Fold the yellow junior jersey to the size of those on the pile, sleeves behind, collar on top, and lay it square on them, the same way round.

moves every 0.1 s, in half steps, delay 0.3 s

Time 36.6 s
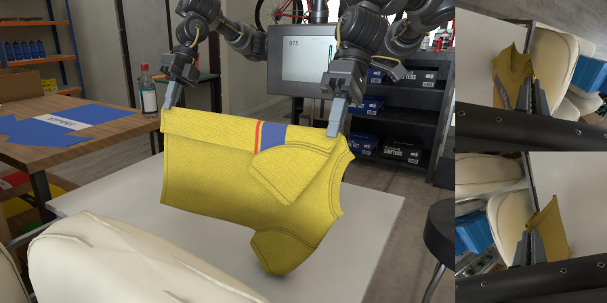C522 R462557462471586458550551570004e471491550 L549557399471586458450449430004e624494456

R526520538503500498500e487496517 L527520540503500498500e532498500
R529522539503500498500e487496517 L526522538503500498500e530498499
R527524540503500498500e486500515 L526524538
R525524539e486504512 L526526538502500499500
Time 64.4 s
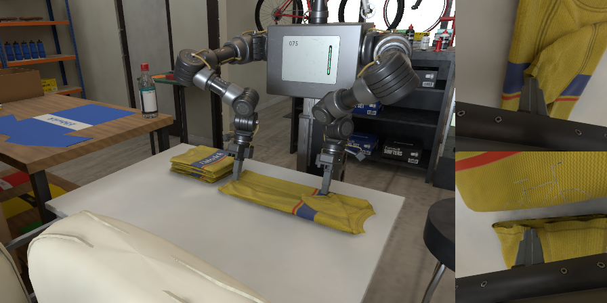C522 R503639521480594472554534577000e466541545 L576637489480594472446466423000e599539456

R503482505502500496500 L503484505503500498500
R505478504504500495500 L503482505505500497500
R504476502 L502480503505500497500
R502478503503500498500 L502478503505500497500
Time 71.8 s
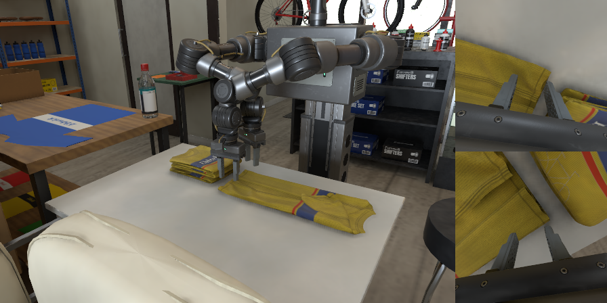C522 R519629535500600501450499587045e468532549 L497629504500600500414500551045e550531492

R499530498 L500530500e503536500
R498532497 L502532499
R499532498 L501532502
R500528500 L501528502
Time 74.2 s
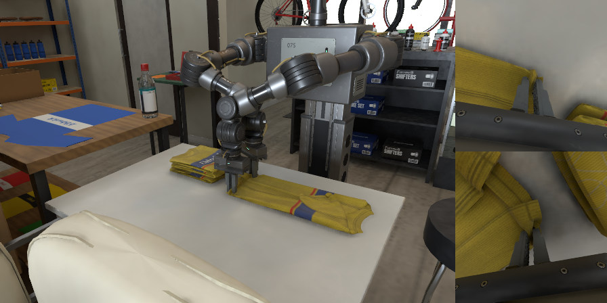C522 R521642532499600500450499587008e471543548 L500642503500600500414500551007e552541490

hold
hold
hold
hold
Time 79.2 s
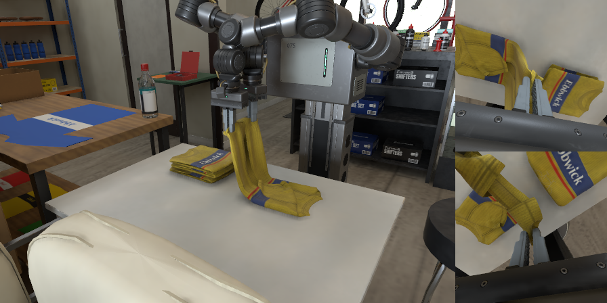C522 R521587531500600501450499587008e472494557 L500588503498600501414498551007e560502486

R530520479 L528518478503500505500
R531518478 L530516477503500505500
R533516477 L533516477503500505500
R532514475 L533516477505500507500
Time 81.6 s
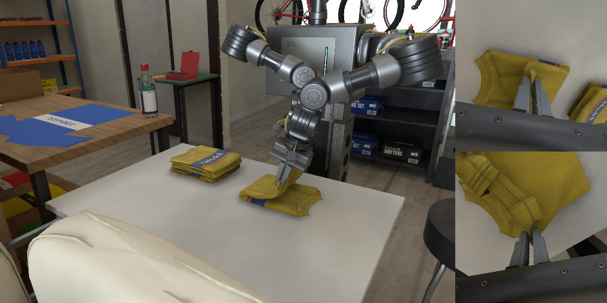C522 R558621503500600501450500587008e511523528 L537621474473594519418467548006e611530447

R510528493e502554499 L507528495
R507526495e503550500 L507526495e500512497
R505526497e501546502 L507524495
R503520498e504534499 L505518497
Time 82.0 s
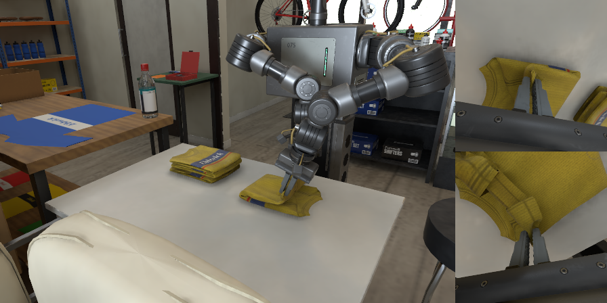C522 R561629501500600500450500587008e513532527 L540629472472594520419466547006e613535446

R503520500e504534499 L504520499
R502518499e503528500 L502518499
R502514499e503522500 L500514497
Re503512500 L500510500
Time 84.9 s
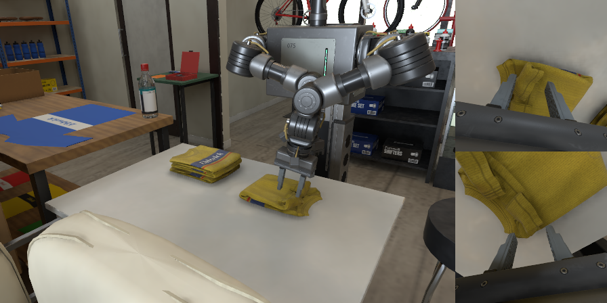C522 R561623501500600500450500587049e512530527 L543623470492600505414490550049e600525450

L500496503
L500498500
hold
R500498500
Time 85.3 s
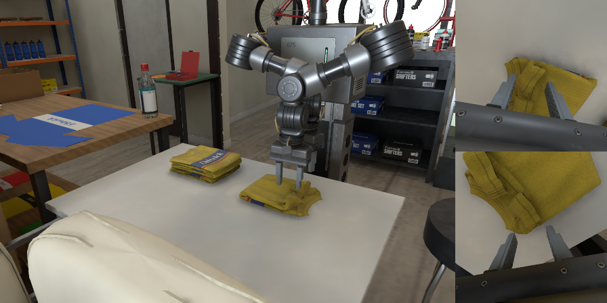C522 R561619501500600500450500587049e512527527 L543620470500600500414500551049e593520453

hold
hold
L500500503
R498498501
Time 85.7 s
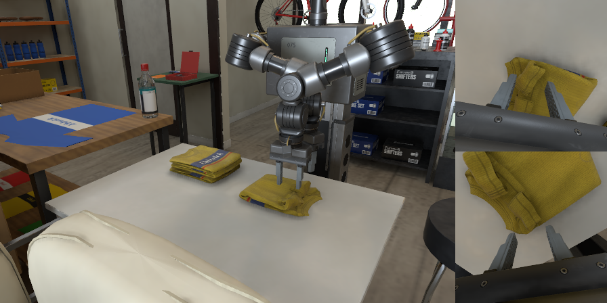C522 R561619501500600500450500587049e512527527 L543620470500600500414500551049e593520453

hold
hold
hold
L500500500
B500500496
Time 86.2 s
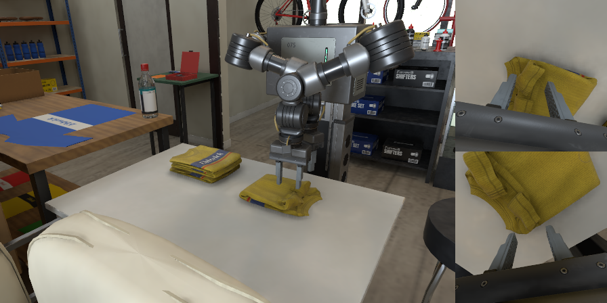C522 R561619501500600500450500587049e512527527 L542620471500600500414500551049e593520453

B500500484
R500500500 B500500466
R497500502 L495500504 B500500451
B500500440
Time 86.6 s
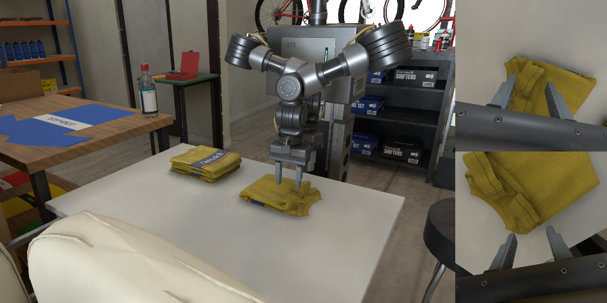C522 R560619501500600500452500588049e510527529 L541620471500600500415500552049e591520453

B500500434
R499500501 B500500435
L500498500 B500500441
B500500452
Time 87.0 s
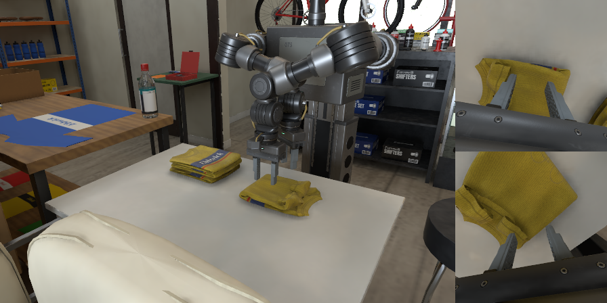C522 R542619510500600500470500595049e501527544 L517620485500600500427500568049e566521456

L501500498 B500500466
R504500498 B500500483
L504500498
L505500496500500500500
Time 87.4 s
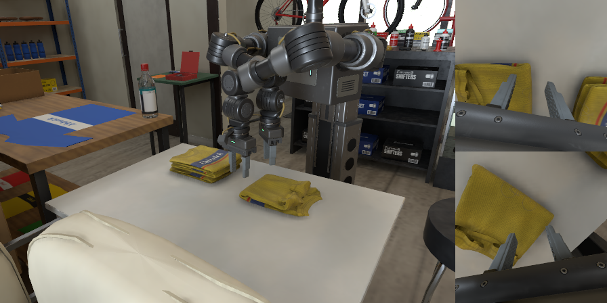C522 R531619517500600500482500598049e494527558 L504620495500600500436500576049e546520462

hold
hold
hold
R500504507500490500500 L504504501500494500500
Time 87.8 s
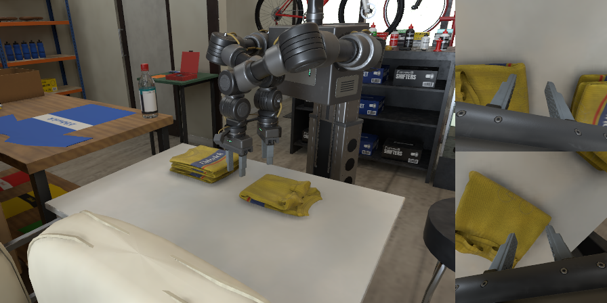C522 R532619517500600500483500598049e494527559 L504620495500600500436500577049e545521462

R499510512500480500497 L510508497500488500497
R500516514500472500500 L512514496500484500500
R500518517500468500500 L514516498500482500500
R501520520500464500500 L514518498500480500500
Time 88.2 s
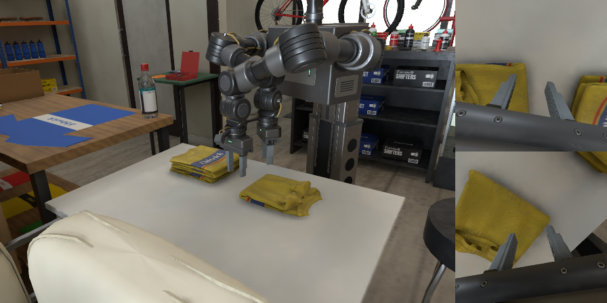C522 R531620519500600500474500597049e494527559 L505621494500600500432500573048e546521461

R498520520500464500495 L514518498500480500496
R499522519500466500500 L514520498500480500500
R499524519500470500500 L514522498500482500500
R500526517500474500500 L511526498500486500500
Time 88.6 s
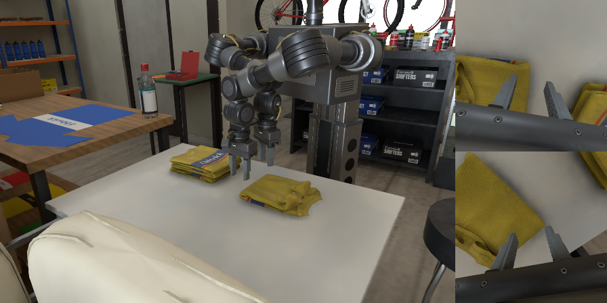C522 R531624522500600500454500589041e492528560 L507624494500600500424500565042e547525459

R498528513500478500500 L508526499500488500500
R500528507500486500500 L506526499
R500528503e499532502 L504528501500496500500
R502530501e498542503 L500530500
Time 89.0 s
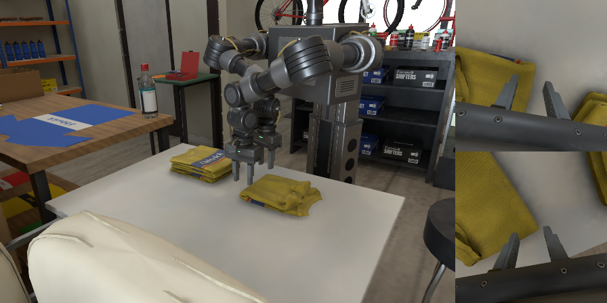C522 R531629525500600500438500578041e491531560 L510629494500600500417500556042e548529458

R500530500e495536507 L498530499
R499528502 L500528500
R500524500 L502524501
R501518498 L500520500
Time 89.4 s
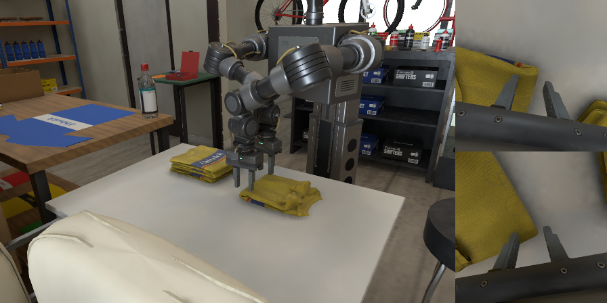C522 R531635525500600500436500577041e491537561 L510635494500600500416500555042e548533459

R500516500 L500518500
R500514500 L500512500
R500510500e495518507 L499510502
R500508500e495524507 L500508500
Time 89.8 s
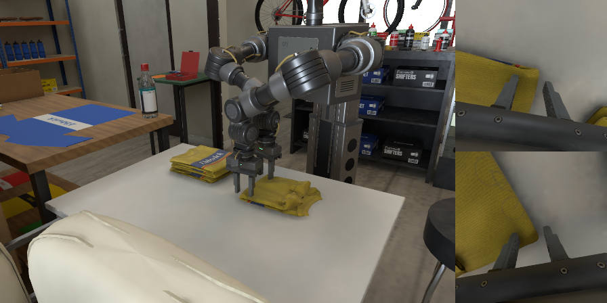C522 R531639525500600500436500577041e492541561 L510639493500600500416500555042e548536459

R499506502e495522507 L500506500
hold
L500504500
hold
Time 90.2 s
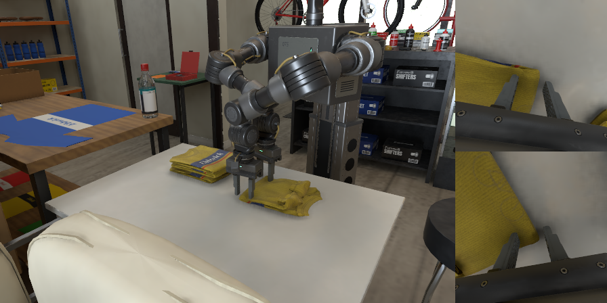C522 R531641525500600500436500577041e491544562 L510641494500600500416500555042e547537459

hold
R501504498500500500492 L503504500500500500491
R503504495500500500485 L505504496500500500485
R506504495 L506504495
R506504495502500501485 L505504496502500501492
R503504495 L505504496
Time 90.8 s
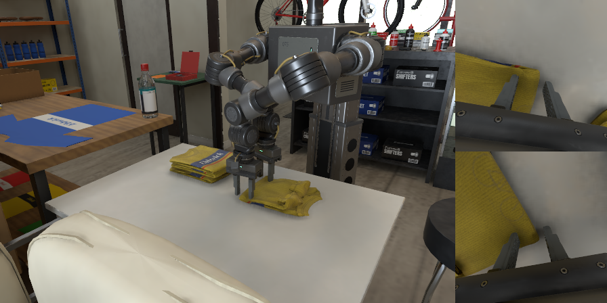C522 R531641525500600500436500577040e491545562 L510641493500600499416501555034e547537459

R503504495500500500493 L508504496500500500493
R505504496 L508504496
R505506496 L508504496
hold
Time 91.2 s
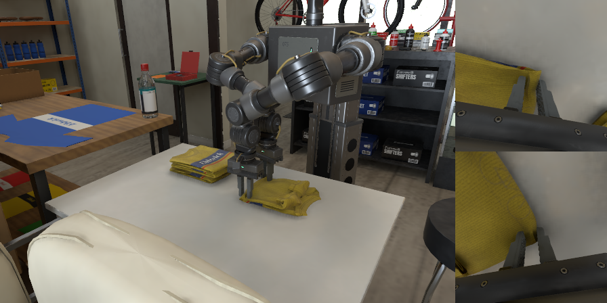C522 R532641524500600500436500577014e492545561 L512641493500600500416500555014e549537458

R504504498
hold
R501504498503498500495 L502504497501500498495
hold
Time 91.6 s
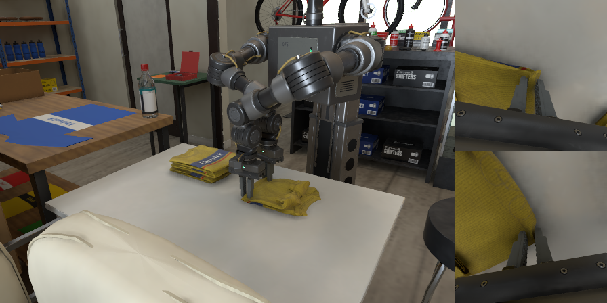C522 R533641523500600499436500577014e493545560 L512641492500600500416500555014e549537458

R503504500500500500495 L502504497500500500495
hold
R502506501500500500497 L501504498500500500497
hold
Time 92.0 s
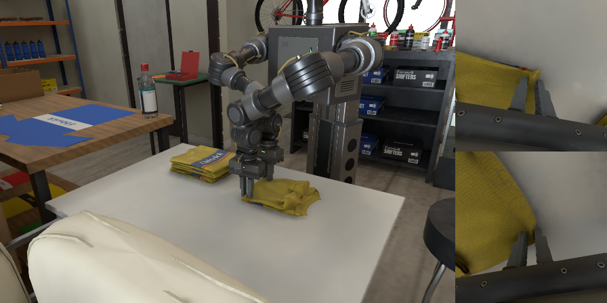C522 R533641523500600500436500577009e494545560 L512641492500600500416500555009e549537458

hold
R500504500
hold
L501504498500500500490
hold
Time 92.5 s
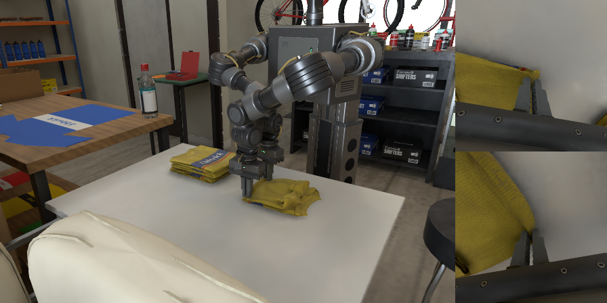C522 R533641523500600500436500577006e493545560 L512641492500600500416500555005e549537457

hold
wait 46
R502498501 L501498498
R502492501 L501490498
R500484500 L501484498
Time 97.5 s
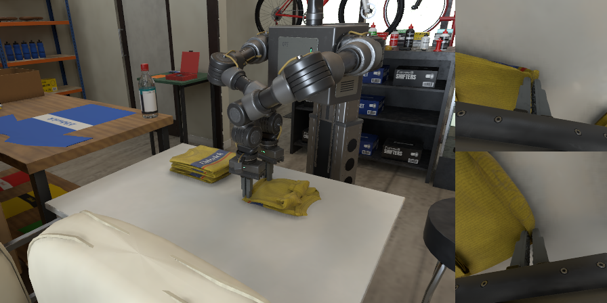C522 R533641523500600500436500577006e493545560 L512641492500600500416500555004e549537457

R500480500 L501480498
R500476500 L500476500
R500474503 L499474502e497476500
R499472502 L499472502
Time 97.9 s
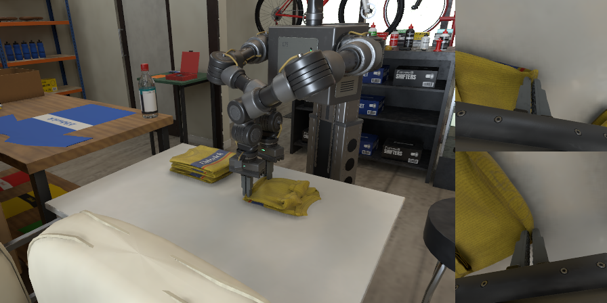C522 R533637523500600500436500577006e493543560 L513637492500600500416500555004e550535457

R499470502 L499468502
R499466502 L499466502
R499464502 L499464502
R499460502 L499460502
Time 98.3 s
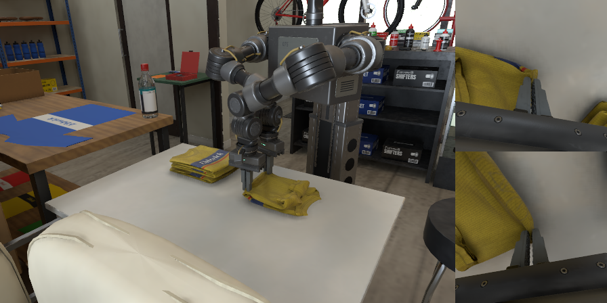C522 R533632523500600500436500577006e492539560 L512632492500600500416500555004e550531457

R497458500e496458499 L499458502
R498456503e500444500 L497454500
R498452503e502444501 L496454502
R498450503e497454505 L496450502
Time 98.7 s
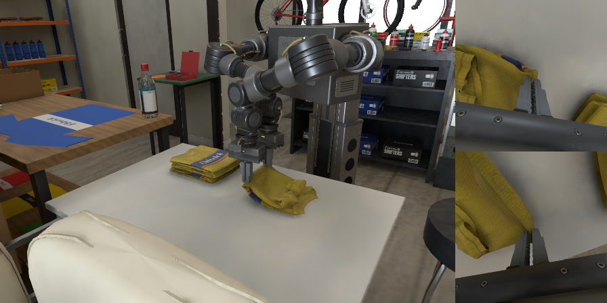C522 R532625523500600500436500577006e491533561 L512625492500600500416500555004e551525456

R495450504e498452506 L497450505
R492448504502500501500e503436507 L494446505502500501500
R494446505e504438508 L494446505
R495444507503500502500 L494444505502500501500
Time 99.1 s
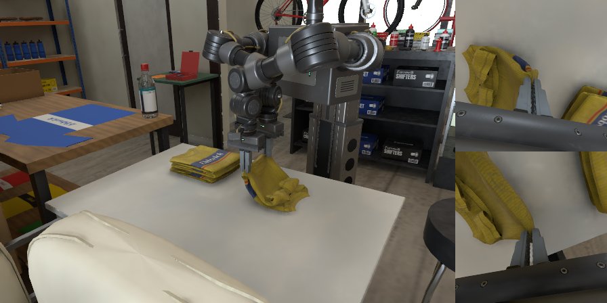C522 R532615524500600500436500577006e490522562 L511615493500600500416500555004e552518456

R494442505 L491442506502500504500
R491442506503500502500e506444512 L491444506
R490442507503500502500e511430515 L490442507503500502500
R489442509502500504500 L490440507503500502500
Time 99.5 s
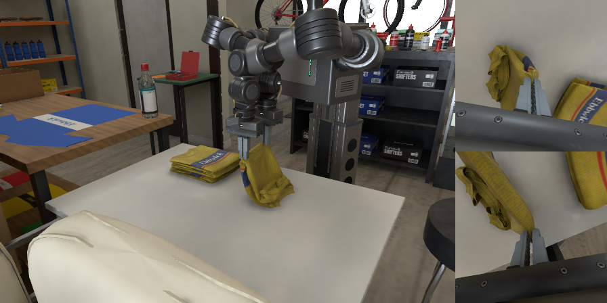C522 R530602525498600501436498577006e491511563 L510602494498600501416497555004e554511456

R489442509502500504500 L489440509502500504500
R490440507502500504500 L489442509502500504500e511458508
R489442509505500503500e513444519 L489442509502500504500
R489444509505500503500e519436521 L489442509502500504500
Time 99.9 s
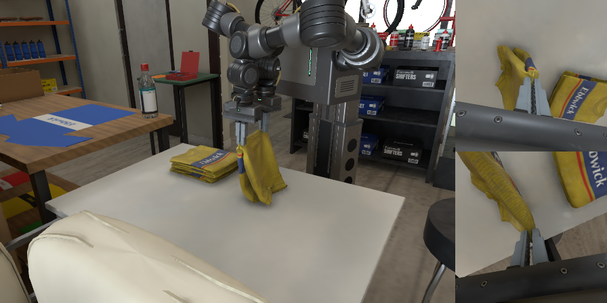C522 R528590527496600503436495577006e493499566 L508590495496600503416495554004e556504457

R490444507502500504500e519442521 L489444509502500504500e512458511
R490446507502500504500 L490446507503500502500e514452515
R489448509502500504500 L490448507503502502500e514456515
R487450508502502504500 L487450508504502505500e513466509
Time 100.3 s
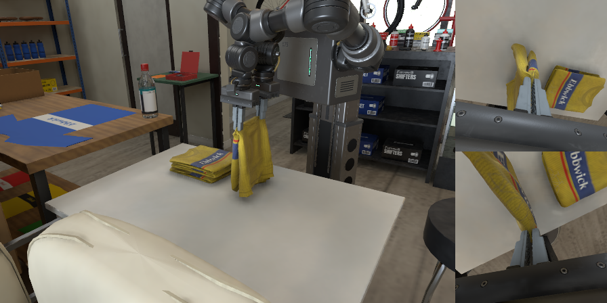C522 R526580528493600505436492576006e496487571 L506580497493600504416492554004e558495459

R490454507503502502500e518458520 L487454508
R491458506503500502500e527452521 L490456507502500504500
R491460506502500504500 L493458507502500504500
R493460507502500504500 L494460505
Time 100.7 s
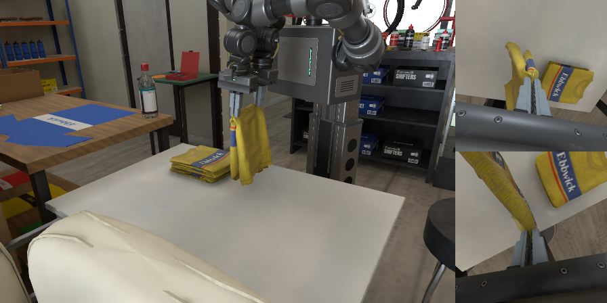C522 R524570530491599506437490577006e498480575 L503570498491599507417489555004e561488462

R493466507503500502500 L492466504503498502500
R495480504 L495480504502500501500
hold
hold
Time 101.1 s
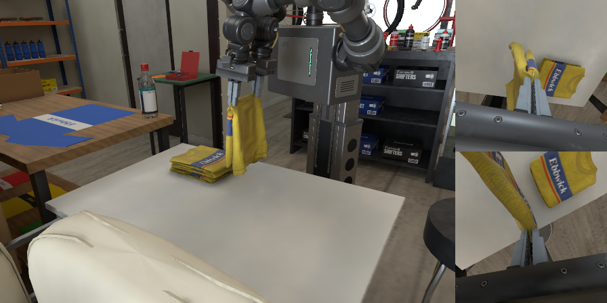C522 R522562531489599508437487576006e502473578 L502562500489599508417487554004e562484463

hold
hold
hold
hold
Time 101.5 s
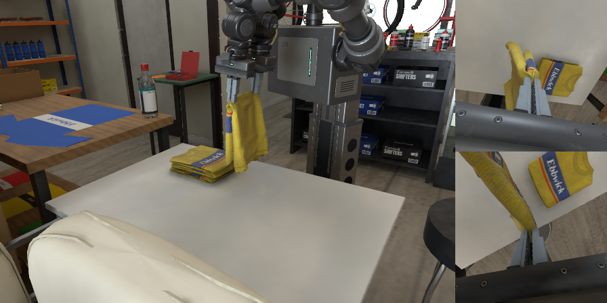C522 R522562531489599508437487576006e502472578 L502562500489599508417486555004e563484463

hold
R500502500
hold
hold
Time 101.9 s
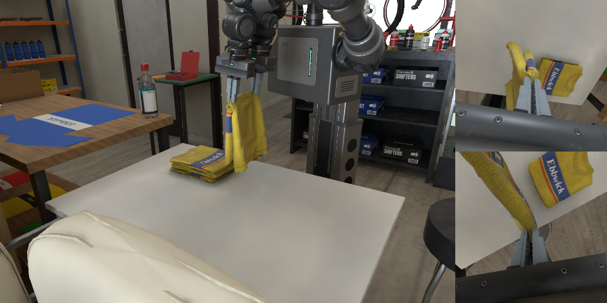C522 R522562531489599508437487576006e502472578 L502562500489599508417486555004e563484463

hold
hold
hold
hold
hold
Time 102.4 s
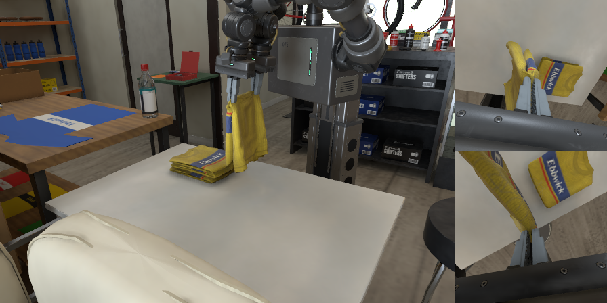C522 R522562531489599508437487576006e502472578 L502562500489599508417486555004e563484463

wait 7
R492498511 L489500512
R481498521500500503500 L478500521502500501500
R472500529 L469500530500500503500
R470500532500502503500 L468500534500500503500
R469500534502502501500 L469500534502500504500
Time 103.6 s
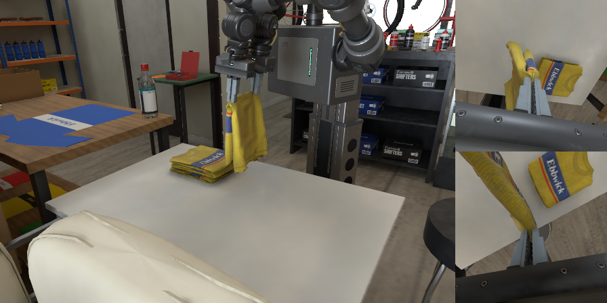C522 R521562532489599508437486576006e500472580 L501562501489599508417486555004e561484465

R469500534503500502500 L467498533502502504500
R466500535502500504500 L464498533502502504500
R463500535502502504500 L461498538502502504500
R459500540504502505500 L460500543504500505500
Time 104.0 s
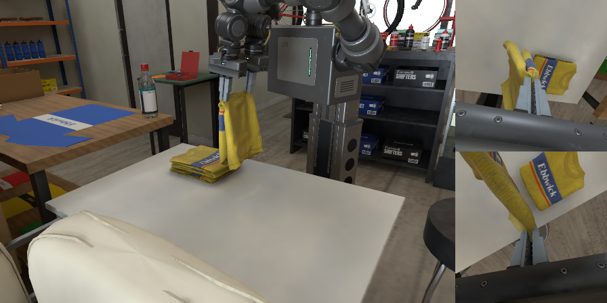C522 R515562538487599509438485577006e495471585 L494562507487599509418484554004e555484469

R458500542e482488532 L457500543504500505500e470500532
R458498542504500505500e492478536 L458500542504502505500
R458498542504502505500e499474536 L457498540503502507500
R457498543505502506500e496480534 L454500544503502507500
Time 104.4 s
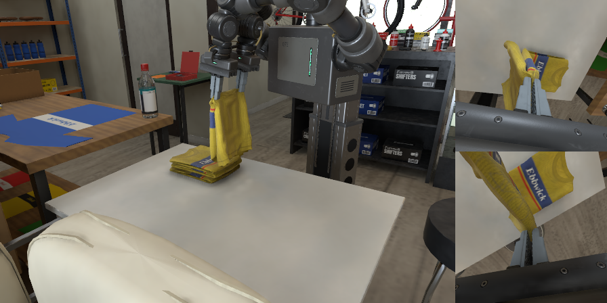C522 R506562547484598511439481577006e491470591 L485562516484598511419481555004e548485475

R454498544504502508500e488488534 L453500545504500508500
R452500544504502508500e484492533 L452500544504500508500
R452500544505500506500 L452500544504500508500
R453500542505500506500 L452500544504502508500
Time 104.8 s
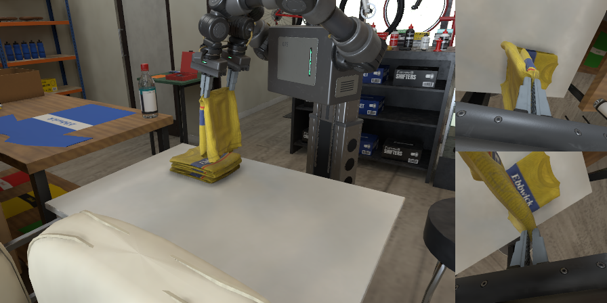C522 R499562554481597514440478577006e489466598 L477562524481597513420477555004e542486483

R453500542504500508500 L452500544506502509500
R452500544506502509500 L449498545506500509500
R451498541506502509500e491494526 L448498542506500509500
R451500541506500509500e504486522 L448500542506500509500
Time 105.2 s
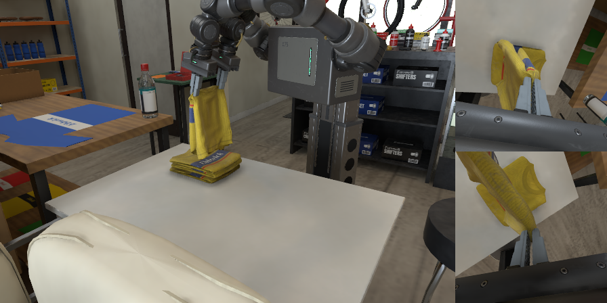C522 R487562564476596517442472576006e486465604 L466562534476596517422471555004e537489490

R449498540506500509500e511480520 L449500540506500509500
R451500539507500510500e506486516 L451500539506500512500
R448500539508500513500e498494513 L448500539508500513500
R447502541510500514500e493502510 L445502539510500514500
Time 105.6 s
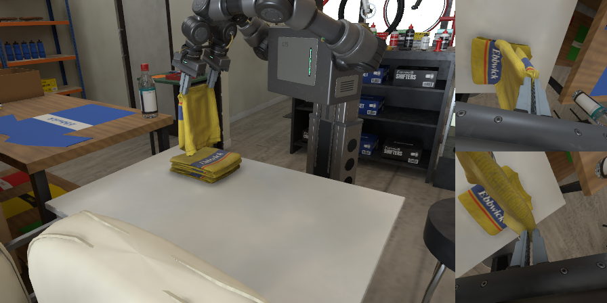C522 R479562571471594520444466575006e485463609 L457562541471594520423465554004e531492498

R441500542510500514500e493502507 L441502542510500514500
R442502540511500515500e493506503 L439502540510500517500
R442502540512500518500e492508497 L442502540512500518500
R446504538512500518500e492510494 L446502538512500518500
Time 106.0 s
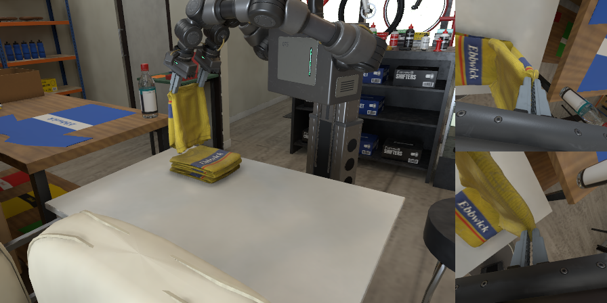C522 R468562579463590525447458573006e484463611 L446562549464590525427456552004e527496504

R447504533510500517500e491510491 L447502533512500518500
R452506530511500515500 L452506532510500517500
R458504529510500514500 L458506529510500514500
R465506525508500513490 L465506525509500511500
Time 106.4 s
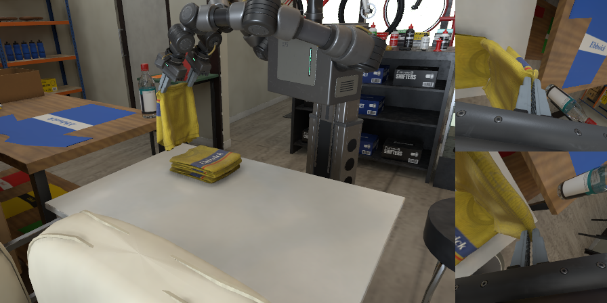C522 R455563588453582532453446569006e483465610 L433563558453582532433443547004e524502509

R474506519506500509500 L473506518507500510500
R482508512505500506500 L482508512504500508500
R488510506 L488510506
R496512502 L495512504
